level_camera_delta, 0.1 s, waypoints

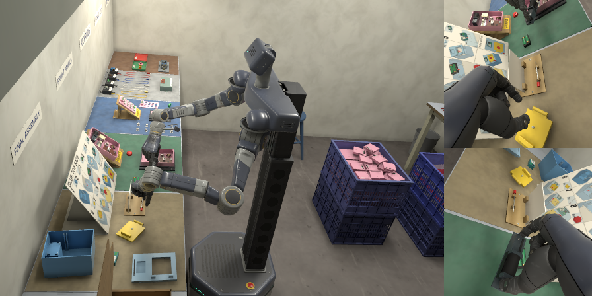R -202 1146 1615, -1 100 -1, -21 -1 -98, 50, tips 15 3 125, 15 92 126, 7 44 63, -10 42 56, -22 42 51. L -183 1093 1260, -1 100 0, 44 0 -90, 11, tips 15 -28 124, 15 -66 125, 7 -43 74, -10 -40 66, -21 -39 60. Base. Camera 1255, 7 53 84, 99 -13 0

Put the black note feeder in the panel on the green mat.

R473498583501481500485t500517500i501484501m500500500r500500500l500500500 L500500500500499500501t501500500i500500500m500500500l500500500 B500500500
